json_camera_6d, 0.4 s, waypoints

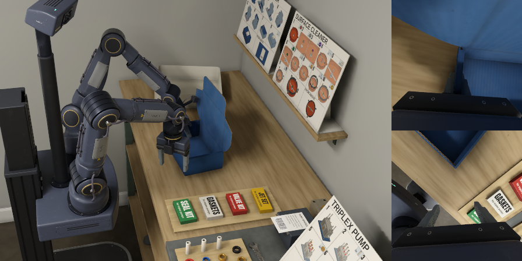R -81 124 1865, -1 83 56, 92 22 -31, 84. L -33 16 2219, 31 72 62, 37 51 -78, 10. Base. Camera 2102, 4 -84 -54
{"right": {"position": [-0.081, 0.124, 1.865], "rotation": [0.386, -0.515, 0.766, 0.923, 0.223, -0.314], "gripper": 0.084}, "left": {"position": [-0.033, 0.016, 2.219], "rotation": [0.878, -0.467, 0.110, 0.370, 0.512, -0.775], "gripper": 0.010}, "base": [0.000, 0.000, 0.000]}

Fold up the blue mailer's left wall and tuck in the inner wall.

{"right": {"position": [-0.047, 0.205, 1.789], "rotation": [-0.166, -0.542, 0.824, 0.985, -0.058, 0.160], "gripper": 0.084}, "left": {"position": [-0.032, 0.016, 2.219], "rotation": [0.874, -0.475, 0.103, 0.370, 0.512, -0.776], "gripper": 0.008}, "base": [0.000, 0.000, 0.000]}
